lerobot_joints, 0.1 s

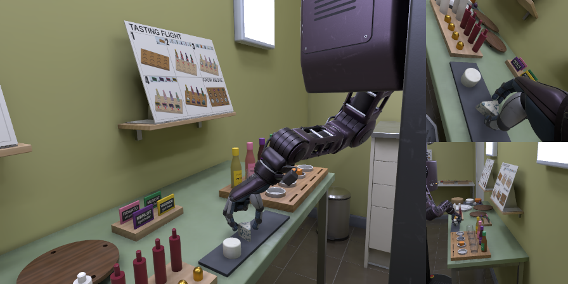R joints 34 21 -98 119 3 -68 51, 250 100 884, 0 0 -100, 59 81 0, 32, tips 13 16 105, 20 61 105, 6 61 105, -8 34 55, -18 33 50. Torso joints 813. Base. Camera -220 428 1178, 86 -47 -18, -48 -87 -4
{"j1.pos": 34.1, "j2.pos": 20.9, "j3.pos": -97.8, "j4.pos": 118.5, "j5.pos": 3.1, "j6.pos": -67.8, "j7.pos": 50.9, "grip.pos": 40, "thumb_x.pos": 12.8, "thumb_y.pos": 16.5, "thumb_z.pos": 104.6, "index_x.pos": 19.8, "index_y.pos": 61.3, "index_z.pos": 105.4, "middle_x.pos": 5.5, "middle_y.pos": 61.4, "middle_z.pos": 105.2, "ring_x.pos": -8.5, "ring_y.pos": 33.8, "ring_z.pos": 55.1, "little_x.pos": -17.8, "little_y.pos": 33.0, "little_z.pos": 50.3, "t1.pos": 813.3, "forward.pos": 0.0, "left.pos": 0.0, "turn_left.pos": 0.0}

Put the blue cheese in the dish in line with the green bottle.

{"j1.pos": 34.1, "j2.pos": 20.9, "j3.pos": -97.8, "j4.pos": 118.5, "j5.pos": 3.1, "j6.pos": -67.8, "j7.pos": 50.9, "grip.pos": 31, "thumb_x.pos": 12.8, "thumb_y.pos": 20.4, "thumb_z.pos": 104.6, "index_x.pos": 19.8, "index_y.pos": 56.4, "index_z.pos": 105.4, "middle_x.pos": 5.5, "middle_y.pos": 56.5, "middle_z.pos": 105.2, "ring_x.pos": -8.6, "ring_y.pos": 33.3, "ring_z.pos": 55.2, "little_x.pos": -17.6, "little_y.pos": 33.0, "little_z.pos": 50.4, "t1.pos": 813.3, "forward.pos": 0.0, "left.pos": 0.0, "turn_left.pos": 0.0}
